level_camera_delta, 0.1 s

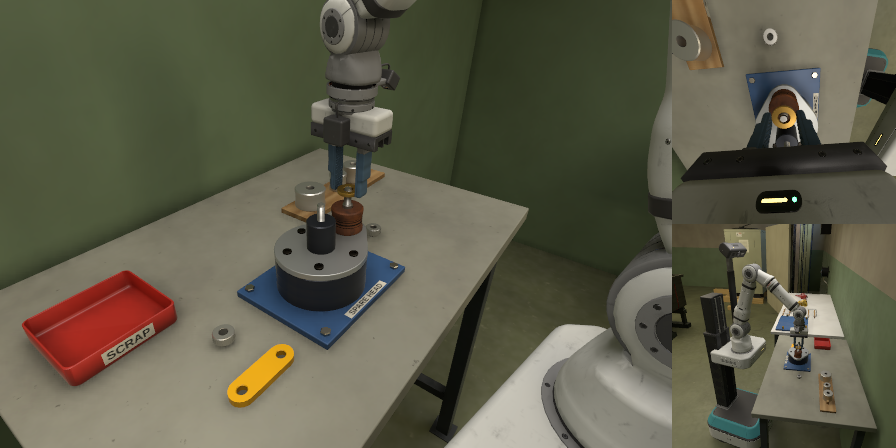R 24 272 570, 0 100 1, 81 1 -59, 35. Base. Camera 432, 1 52 86, 100 -2 0

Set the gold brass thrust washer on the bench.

R502475501500500500496 B500500500
